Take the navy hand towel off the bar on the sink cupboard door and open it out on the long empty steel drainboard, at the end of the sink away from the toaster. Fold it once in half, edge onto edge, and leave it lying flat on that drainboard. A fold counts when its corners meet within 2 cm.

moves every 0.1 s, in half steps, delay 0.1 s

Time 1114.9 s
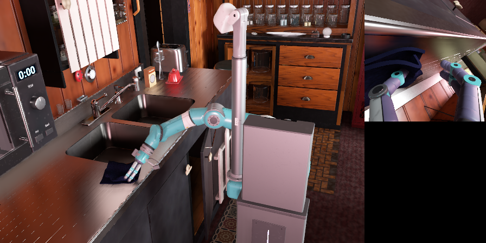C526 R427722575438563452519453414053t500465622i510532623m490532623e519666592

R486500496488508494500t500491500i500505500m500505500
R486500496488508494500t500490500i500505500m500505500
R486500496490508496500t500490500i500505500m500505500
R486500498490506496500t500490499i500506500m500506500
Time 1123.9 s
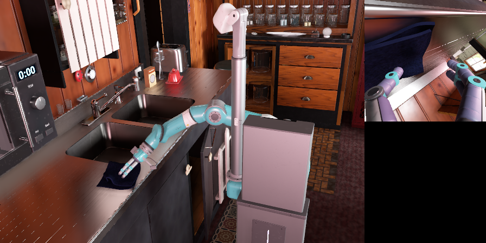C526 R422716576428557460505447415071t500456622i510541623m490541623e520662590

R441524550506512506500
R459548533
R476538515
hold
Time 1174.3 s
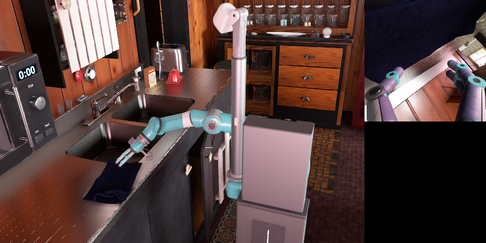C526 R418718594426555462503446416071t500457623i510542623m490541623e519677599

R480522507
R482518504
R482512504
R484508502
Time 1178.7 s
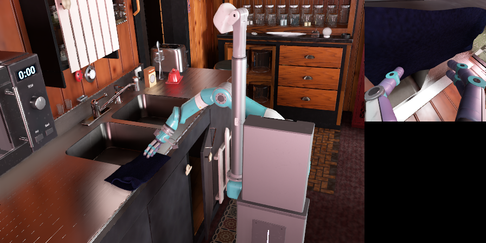C526 R448721615435569468485446417070t500457622i510542623m490541623e531650609

hold
hold
R492494504498502500500
R492484500498504502500t500497500
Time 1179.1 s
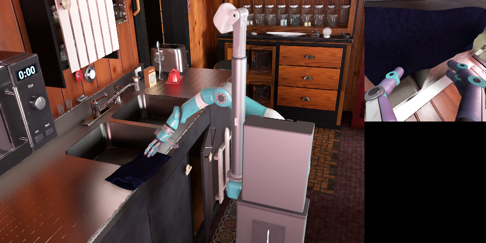C526 R448720616435569468484446417071t500456622i510542623m490541623e532650609

R492474498492510502500t500499500
R494468496486514500500t500502501
R494470496482516498500t500507501i500497500m500497500
R492478494482516496500t500502500i500501500m500501500
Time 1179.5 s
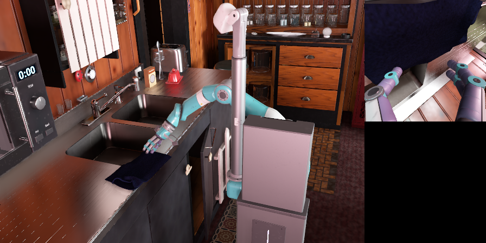C526 R448714614432566468477439424071t500456622i510541623m490541623e534645607

R492484494482516496500t500505500i500497500m500497500
R492486494482516498500t500501500i500499500m500500499
R492486494480518497500t500502500i500497500m500497500
R492490494480518495500t500499500i500501500m500501500
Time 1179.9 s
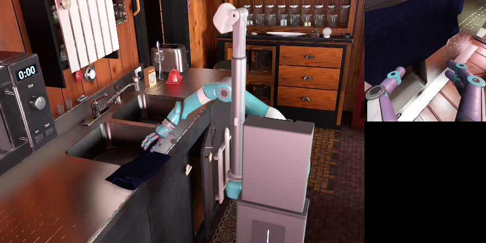C526 R448710612429563468466431436066t500459622i510540623m490539623e535643606

R490492494478518493500i500501500
R490494492478518493500t500499500i500501500m500501500
R488494492478518493500
R488496492478516495500
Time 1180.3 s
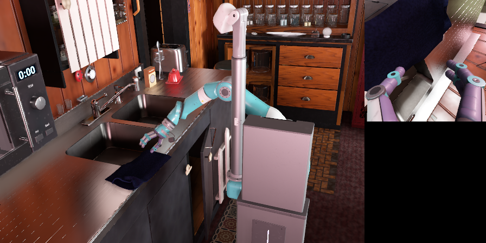C526 R447708610428562468456424453067t500459622i510540623m490540623e535642605

R488498492478516495500
R488500492478516493500t500501500m500499500
R486498492476518493500i500499500
R486500492476518493500
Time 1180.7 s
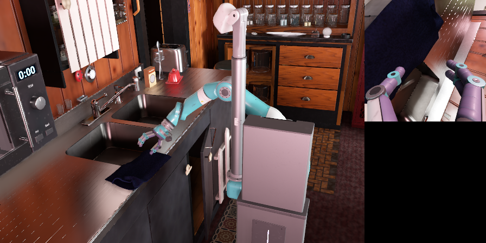C526 R445708607427559467448420472066t500459622i510540623m490540623e535642604

R486502492478516493500
R486502492478516493500
R486500492476516493500t500504500i500497500m500496500
R486500492476516493500t500499500i500500499m500499500
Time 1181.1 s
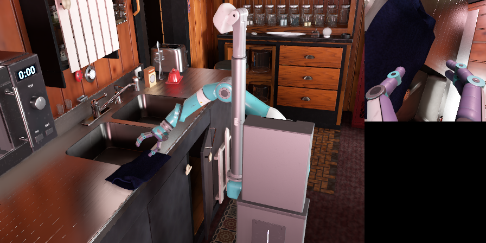C526 R444707605425558467441419492065t500460622i510539623m490539623e534642603

R486500492476516493500t500503500i500497500m500497500
R486500492476516493500t500499500i500499500m500501500
R486500492478516493500i500501500
R486502492478516493500t500499500i500501500
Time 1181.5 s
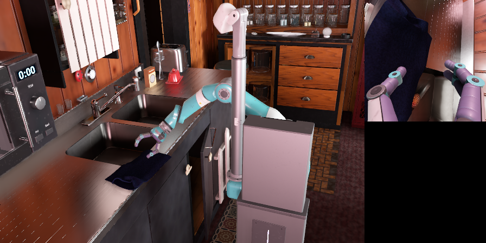C526 R442707603424555466438423513063t500461623i510537623m490538623e533643602

R486502492476516493500
R486502490476516493500i500499500m500499500
R486502490476516493500t500501500i500500501m500501500
R486502492476516493500i500500501m500501500
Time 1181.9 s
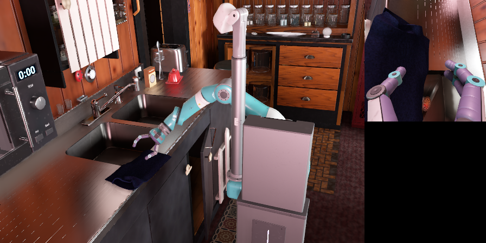C526 R440707600423553466437430533063t500460623i510538623m490538623e532643601

R486504492476514493500i500501500m500501500
R486504492476514493500t500500499m500499500
R486504492476516493500t500503500i500497500m500496500
R486504492476516491500t500499500i500501500m500499500
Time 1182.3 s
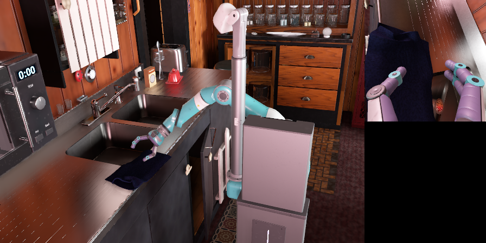C526 R439707598421551466439440552062t500462622i510538623m490538623e531644600

R486506492476514491500t500500501i500499500
R484506494476514493500t500499500
R484506494476514493500t500501500
R484506492478514491500
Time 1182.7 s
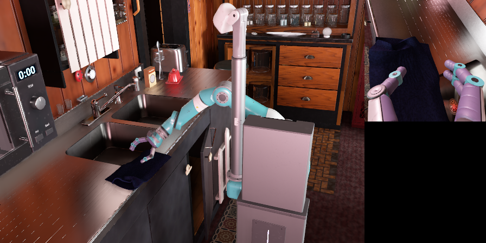C526 R437708596420550465442454567061t500462623i510537623m490537623e530645599

R486508492478514491500
R486508492476514493500m500499500
R484508492472516491500m500499500
R482508490470518491500
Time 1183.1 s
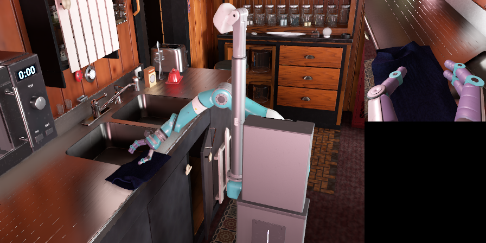C526 R435710593420548465448470580061t500462622i510537623m490537623e529647598

R482508492474516491500
R486508496482510494500
R490504498490504498500
hold
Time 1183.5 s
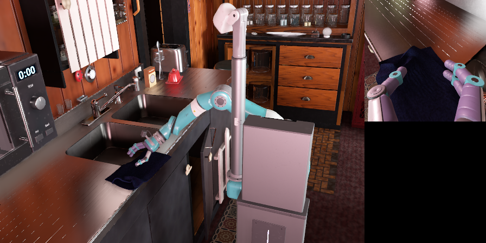C526 R433711591419547465454484587061t500462622i510537623m490536623e528648597

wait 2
R494502504
R492502502t500499500m500501500
R482502494498500498500
R468502483494502498500t500497500i500502500m500503500
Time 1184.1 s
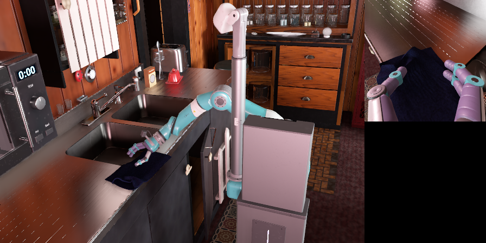C526 R433710591419547465454485587061t500462622i510537623m490537623e527649597

R455504473492502500500t500498500
R445506465490502500500t500497500i500504500m500504500
R439506458488502500500
R437506458488502500500t500496500i500504500m500504500
